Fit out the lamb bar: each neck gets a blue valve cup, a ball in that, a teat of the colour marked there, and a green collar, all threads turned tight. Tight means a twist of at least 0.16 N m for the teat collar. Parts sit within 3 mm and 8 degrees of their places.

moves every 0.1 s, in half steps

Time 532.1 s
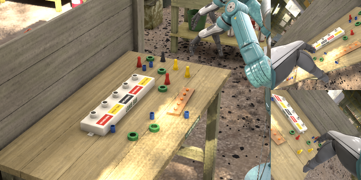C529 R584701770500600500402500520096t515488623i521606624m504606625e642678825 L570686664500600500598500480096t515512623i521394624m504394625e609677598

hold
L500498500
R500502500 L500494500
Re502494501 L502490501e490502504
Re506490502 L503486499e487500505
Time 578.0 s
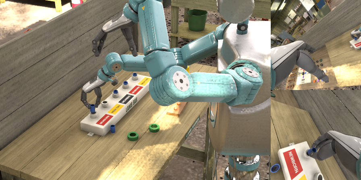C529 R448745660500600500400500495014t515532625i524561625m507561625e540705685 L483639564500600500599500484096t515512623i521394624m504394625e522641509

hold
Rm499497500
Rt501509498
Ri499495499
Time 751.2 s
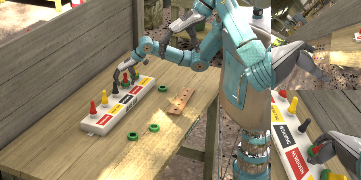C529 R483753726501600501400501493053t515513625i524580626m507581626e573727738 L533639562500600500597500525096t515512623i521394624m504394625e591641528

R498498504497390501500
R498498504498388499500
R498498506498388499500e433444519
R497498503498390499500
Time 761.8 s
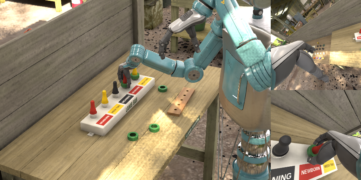C529 R482753726500600500453500588052t515513624i524580625m506580625e564730713 L533639562500600500597500525096t515512623i521394624m504394625e591641528

R502500501498392499500
R499500502498392499500
R499500502498392499500
R499500502497392501500
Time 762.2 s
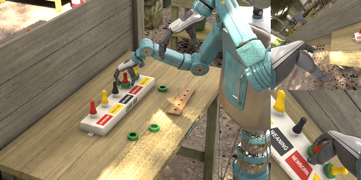C529 R483754726501600501401501517052t515513624i524580625m506580625e573730732 L533639562500600500597500525096t515512623i521394624m504394625e591641528

R498498504497392501500
R498498504498394499500
R498498504498394499500
R497498503498392499500
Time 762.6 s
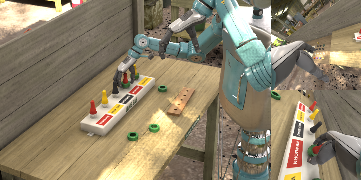C529 R483754726500600501414501449052t515513624i524580625m506580625e570720747 L533639562500600500597500525096t515512623i521394624m504394625e591641528

R497498503498392499500e423446502
R498498504498416499500
R499498502497458501500
hold
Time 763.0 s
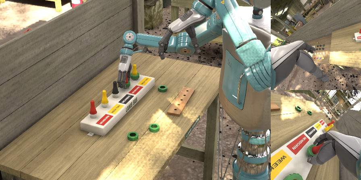C529 R482753726500600500464500407052t515513624i524580625m506580625e557711747 L533639562500600500597500525096t515512623i521394624m504394625e591641528

hold
hold
R498500499501504498500t500506500i500494500m500494500
R500500500501506498500t500511500i500489500m500489500
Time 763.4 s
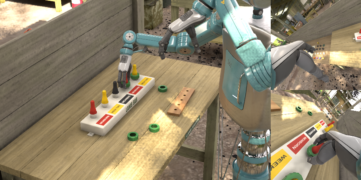C529 R482753726500600500465500406052t515513624i524580625m506580625e557711747 L533639562500600500597500525096t515512623i521394624m504394625e591641528

R500500500500508500500t500506500i500498500m500498500
R500500500500510500500t501512498i499497499m500497498
R500500500500520500500t502520495i499493498m500493497
R500500500500536500500t503521495i499491498m500491497
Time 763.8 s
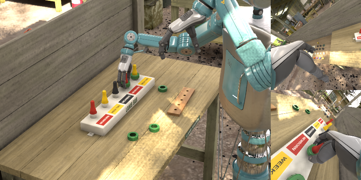C529 R482753727501600500456500410040t515519624i524575625m506575625e560712748 L533639562500600500597500525096t515512623i521394624m504394625e591641528

R499500497502568501500t502522495i499489498m500489497
R499500497502596501500e565546495
R499500497499610502500
R498500499499612502500
